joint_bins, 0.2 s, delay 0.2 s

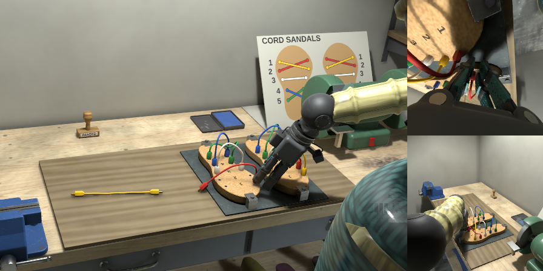R joints 135 68 35 126 -95 -47 21, 648 -318 907, 37 24 -90, -55 83 0, 13. Torso joints 589. Camera -191 627 1652, 67 -58 -46, -62 -78 8

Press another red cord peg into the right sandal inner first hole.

129 128 128 128 129 127 128 64 128
